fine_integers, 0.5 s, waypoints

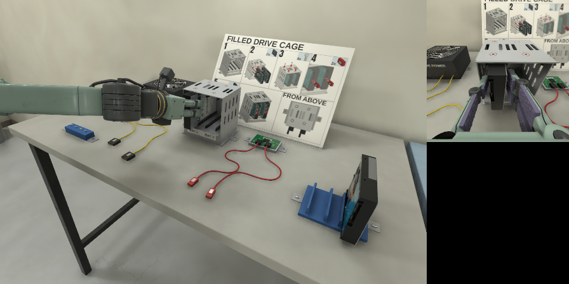R 875 -208 106, 91 -23 -34, -25 -97 0, 35. Base. Camera 282 -429 368, 83 21 -51, 27 -96 4
87451,-20774,10635,24450,-3041,17063,3541,0,0,0

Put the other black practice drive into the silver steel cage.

82443,-20792,12153,24441,-3049,17059,3539,-12,2,0
